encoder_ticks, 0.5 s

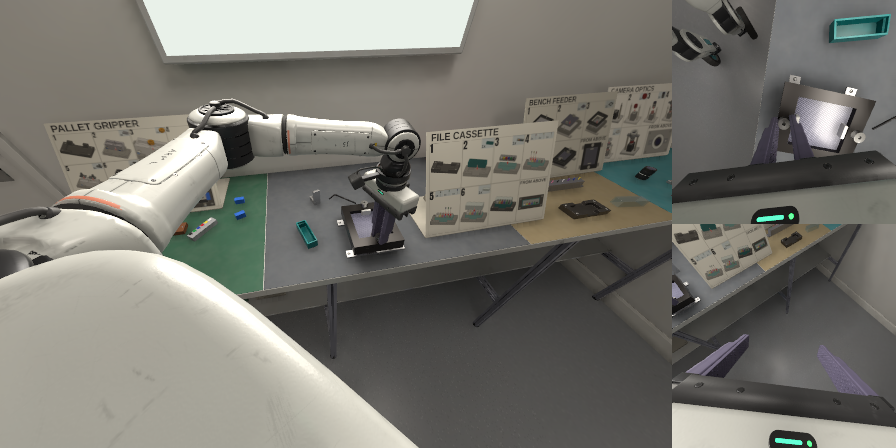R joints 47 130 -13 142 -59 62 36, 326 -328 324, 56 4 -83, 0 -100 -5, 128. L joints 88 35 -93 85 -91 85 -153, 524 192 75, 0 0 -100, 38 92 0, 20. Torso joints 403. Base. Head 36 45. Camera 135 48 515, 57 42 -71, 59 -80 0
2586,3522,1905,3661,1380,2754,2458,128,3051,2452,984,3012,1010,3019,307,20,403,0,0,2048,2463,2560

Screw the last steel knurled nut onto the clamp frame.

2585,3523,1910,3657,1384,2758,2456,128,3068,2448,965,3009,1025,3014,258,30,401,0,0,2048,2461,2559
